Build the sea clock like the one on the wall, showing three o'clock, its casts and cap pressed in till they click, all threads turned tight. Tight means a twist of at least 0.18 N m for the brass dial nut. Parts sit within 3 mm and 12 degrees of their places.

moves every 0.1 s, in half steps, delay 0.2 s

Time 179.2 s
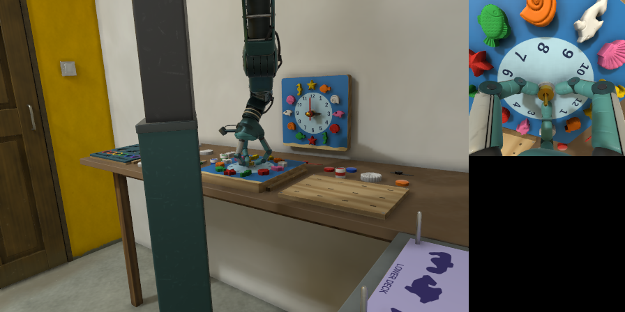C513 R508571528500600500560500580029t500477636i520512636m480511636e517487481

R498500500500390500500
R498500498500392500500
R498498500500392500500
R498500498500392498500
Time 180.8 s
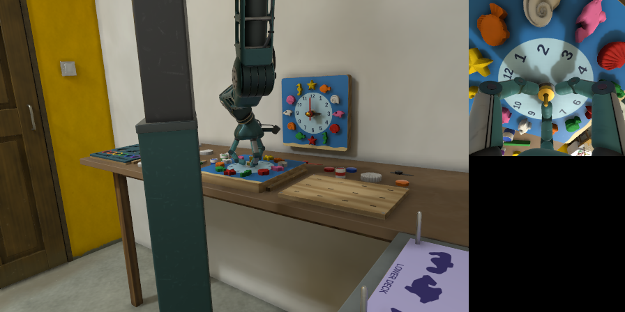C513 R508570528500600499439499421029t500477636i520512636m480511636e510498453

R500500500500498500500
Rt500505500i496498500m504498500
hold
Rt500505500i496498500m504498500
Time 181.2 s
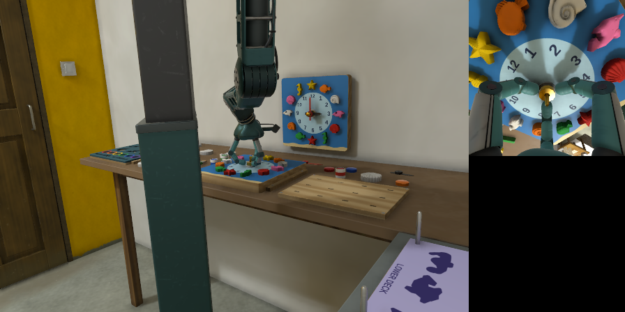C513 R508570528500600500450500413029t500477636i520512636m480511636e511498450

Rt500499500i496497500m504498500
Rt500501499i496498498m504498498
Rt500508494i488493491m512493491
Rt500515490i482489484m519489484
Rt500516489i480488482m520488482
R500500498500520500500
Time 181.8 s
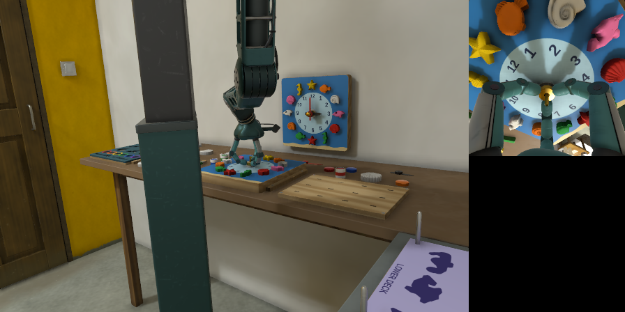C513 R508570528500600500450500413020t500481636i516509636m484509636e511498449

R500500498500560500500
R498500498500594500500
R498500500500608500500
R498500500500610500500
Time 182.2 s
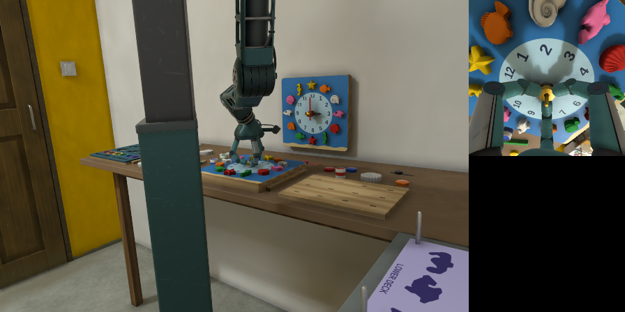C513 R508570528500600500428500430020t500481635i516509636m484509636e510498452

R498500502500610500500
R498500502498610500500
R498500502498610500500
R498500502498610500500
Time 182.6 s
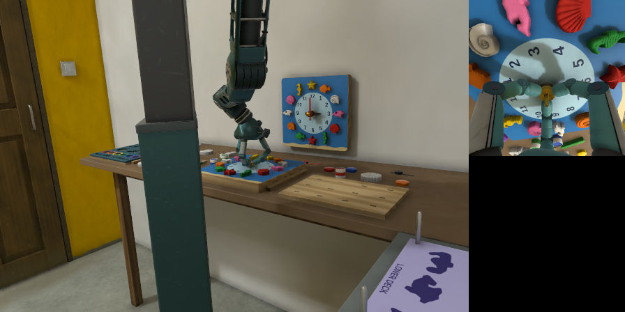C513 R508570528500600501400500501020t500481635i516509636m484509636e506494465

R498500502500610500500
R501500504500610500500
R501500504500610502500
R501500504500610502500
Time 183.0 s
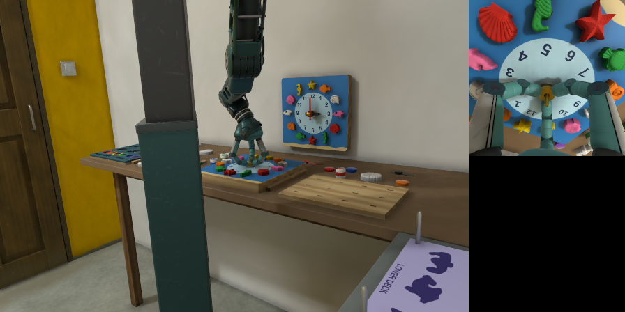C513 R508570528501600500430500572020t500481635i516509636m484509636e505487480

R501500504500610502500
R501500504500610502500
R501500504500610502500
R503500504502612502500
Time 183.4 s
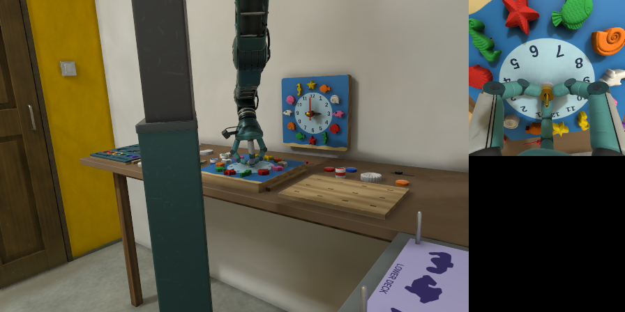C513 R508571528501600500501500600020t500481635i516509636m484509636e510482488

R503500504502612500500
R503500504502610500500
R502500502502610502500
R502500502502612502500
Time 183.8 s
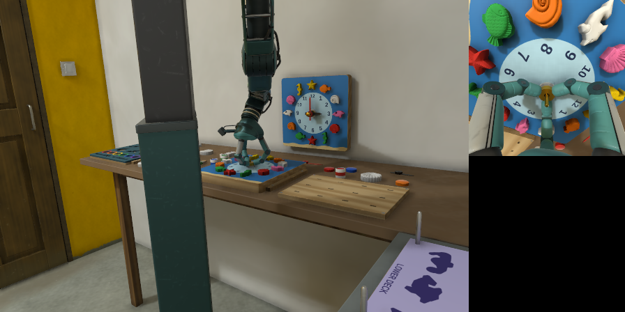C513 R508571528501600499571500570020t500481635i516509636m485509636e516486482

R502500502502612502500
R502498502502610500500
R502498500502610500500
R502498500502612500500
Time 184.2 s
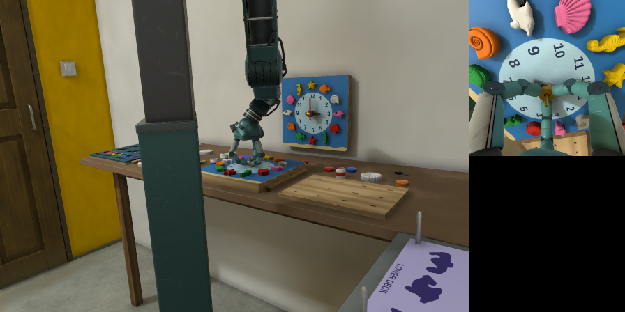C513 R508571528500600499600500499020t500481635i516509636m485509636e518493468

R502498500502612500500m520487482
R502498500504590499500
R500498500504550499500
Rt500515490m520487481
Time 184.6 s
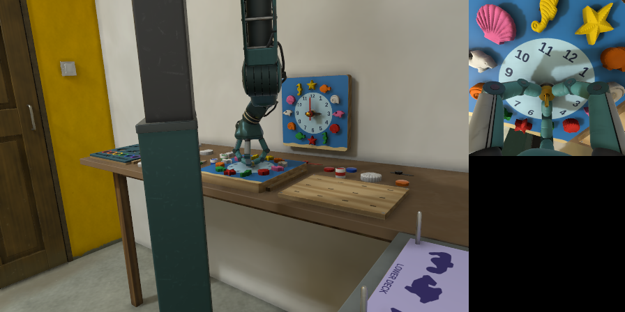C513 R508571528500600498571499429020t500481635i516509636m485509636e516498454

Rm520487481
Rm520487481
Rm520487481
Rm520487481
R502496500m520487481
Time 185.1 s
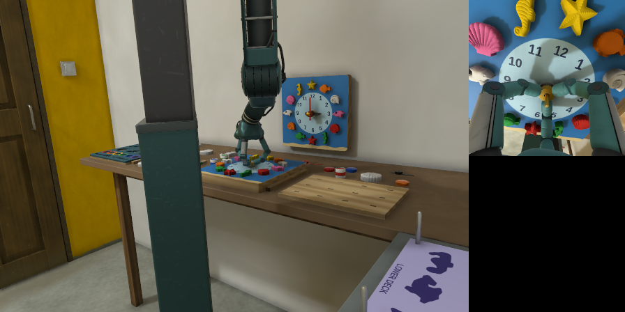C513 R508571528500600500561500421020t500481635i516509636m485509636e515498450

Ri480488482m520487481
Ri480488482m520487481
Ri481488482m520487481
Ri481488482m520487481
Rt500512493i484490487m517489486
Rt500505497i493496495m507495495
Rt500499500i500500501m500500501
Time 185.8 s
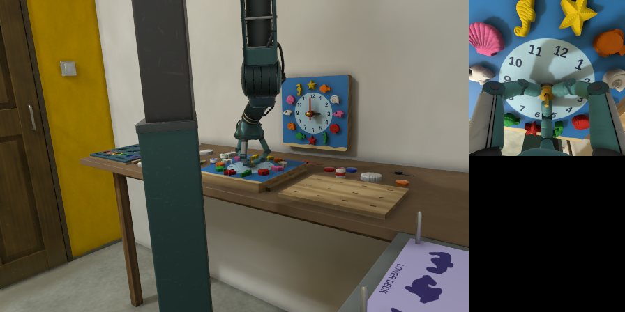C513 R508571528500600500561500421020t500481636i516509636m485509636e515498450

Ri501501500m499501500
Rt500498500i502501500m498501500
Rt500497500i502501499m498501499
Rt500497500i503502500m498501499
Ri502501500
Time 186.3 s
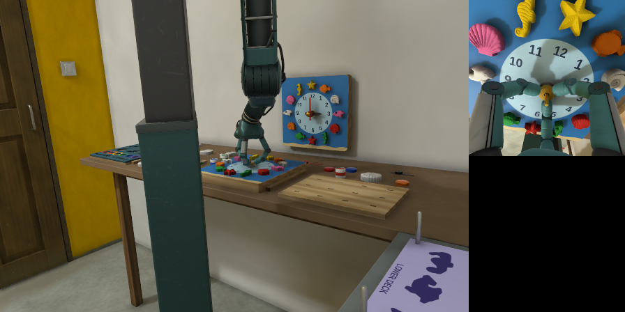C513 R508570528500600500561500421024t500479636i517510636m483510637e515498450

Ri502501500m498501500
hold
R500500500500496500500
R500500500500460500500
R502500502500420500500
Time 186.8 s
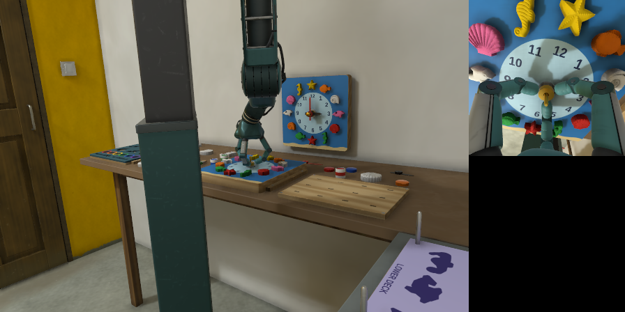C513 R508570528500600500561500421029t500477636i520511636m480511636e515498450

R503500504500396500500
R501500504500390500500
R498500502500390500500
R500498502498390500500
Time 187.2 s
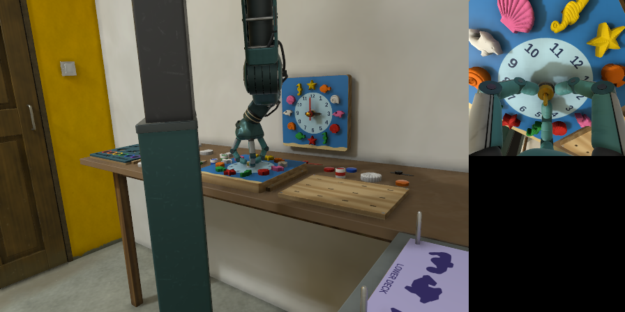C513 R509570528500600500594500466030t500477636i520512636m480512636e516497457

R500498500498390500500
R498498502498392500500
R498500500498392500500
R498500502500392500500
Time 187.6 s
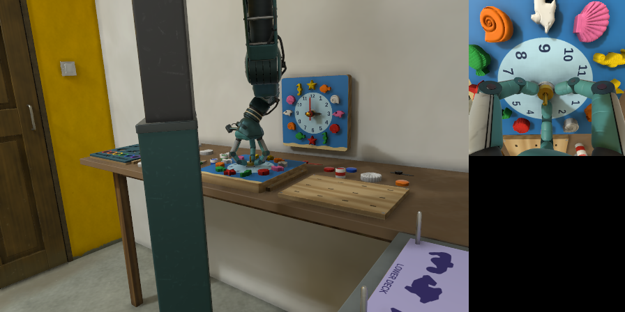C513 R508570528500600500590500543030t500477636i520512636m480512636e518491472

R498500500500390500500
R498498500500390500500
R498498500500392500500
R498498500500392500500
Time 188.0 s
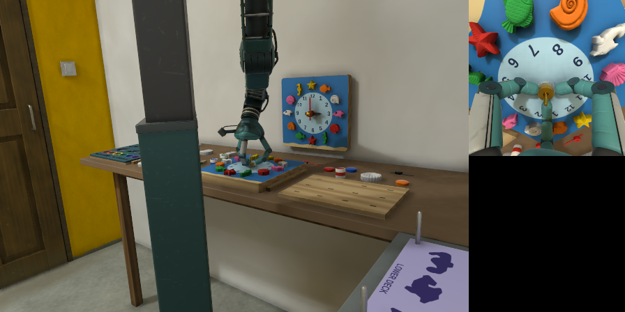C513 R508570529500600500534500594030t500477636i520512636m480512636e515484484

R498500500500390500500
R498500500500390498500
R498500498500392498500
R498500498500392498500
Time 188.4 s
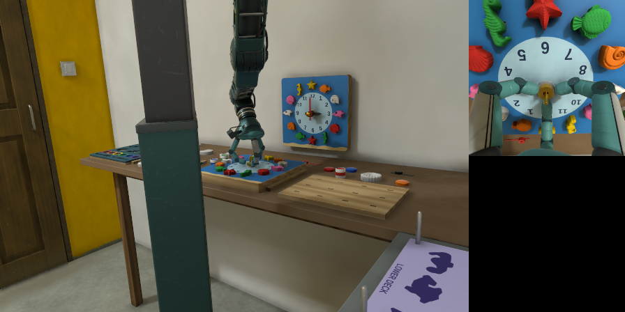C513 R508570529499600500457499590030t500477636i520512636m480512636e509483486

R499500496500390500500
R499500496500390500500
R501500496500392500500
R500500498500392500500
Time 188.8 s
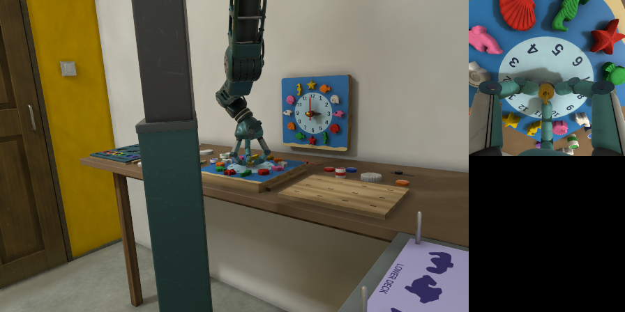C513 R508570528500600500406500534030t500477636i520512636m480512636e505489476

R502500498502392500500
R500500498502390500500
R502502498500390500500
R502500498500396500500
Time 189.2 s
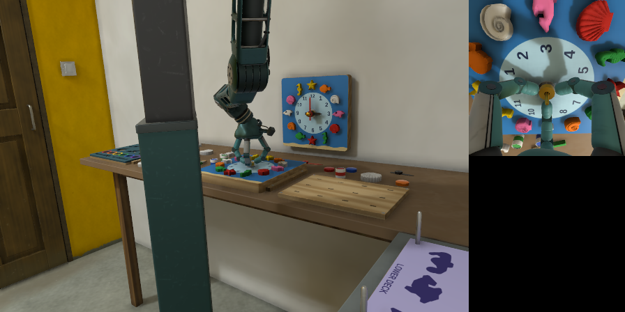C513 R508570528500600500409500458030t500477636i520512636m480512636e507495461

R502500500502432500500
R502500500502472500500
R500500502
Rt500503500i498499500m502499500
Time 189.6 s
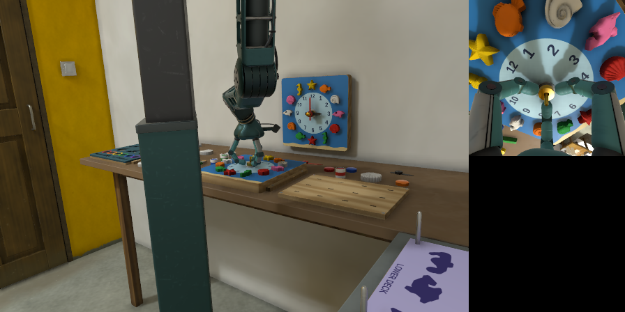C513 R508570528500600500449500414030t500477636i520512636m480512636e511498450

Rt500505500i496498500m504498500
hold
Rt500504500i496498500m504498500
Rt500503501i501500500m501500500
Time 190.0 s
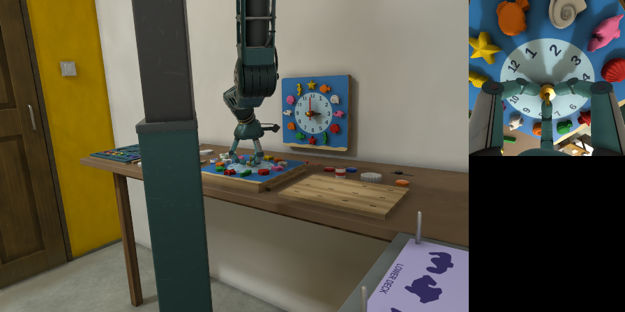C513 R508570528500600500450500414024t500480636i518510636m482510636e511498450

Rt500501499i496498498m504498498
Rt500507494i488493491m512493491
Rt500512490i480489484m520489484
R500500498500504500500t500514489i479488482m521488482
R500500498500538500500t500514490
R498500498500580500500
